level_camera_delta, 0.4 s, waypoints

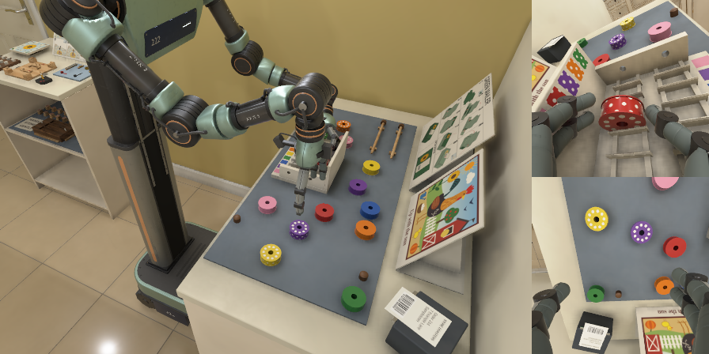R 101 548 586, 7 100 -4, 42 1 91, 112, tips 0 -65 146, 12 64 147, -12 64 147. L 183 710 943, -16 45 -88, -80 46 38, 55, tips 0 36 145, 12 -35 146, -12 -37 147. Base. Camera 782, 0 66 76, 100 0 0

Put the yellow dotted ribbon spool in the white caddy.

R482522493479505457474t500511499i500482499m500482499 L494469502500500500501t500500500i500500500m500501500 B500500500
